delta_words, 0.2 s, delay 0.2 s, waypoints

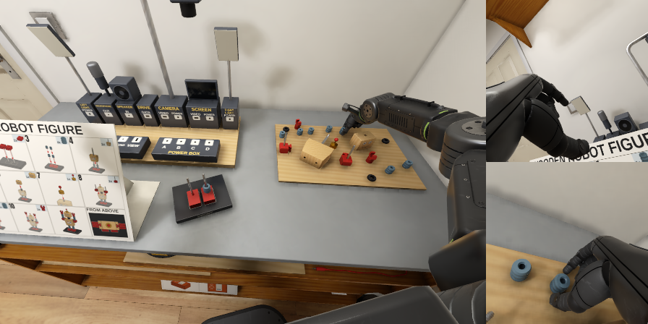R 401 488 613, -19 98 9, 44 0 90, 19, tips 12 17 105, 13 61 105, 6 37 62, -8 34 55, -18 33 50. L -440 171 241, 2 60 80, 26 77 -58, 36, tips 13 -6 104, 13 -73 105, 5 -37 62, -8 -34 55, -18 -33 50. Base. Head -12 48. Camera 1348, 0 74 67, 100 0 0

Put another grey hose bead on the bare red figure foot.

R down 2 tipaway 0 close 9t501507500i500495500m500500499l500500500 L left 1 open 1i500501500m500500500r500500499l500500500 B500500500
